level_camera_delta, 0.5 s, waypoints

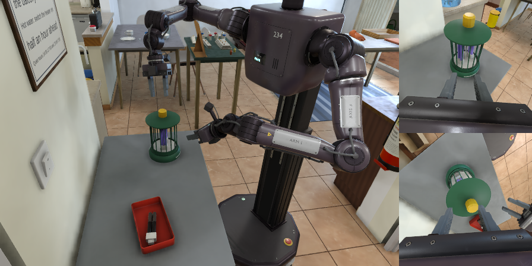R -155 473 1011, 9 94 -33, 94 -19 -28, 50. L -8 572 853, -64 56 53, 64 1 77, 34. Base. Camera 746, 1 55 84, 100 -3 0

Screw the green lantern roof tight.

done
